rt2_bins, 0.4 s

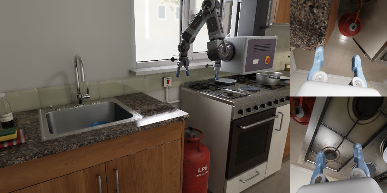R 382 -177 286, -1 0 -100, 73 -68 0, 72. L 254 295 379, 0 0 -100, 0 -100 0, 72. Base. Camera -777 1156 616, 84 -47 -28, -49 -87 -2

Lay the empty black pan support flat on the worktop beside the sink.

0 130 123 118 128 128 130 0 128 128 128 128 128 128 0 128 128 128
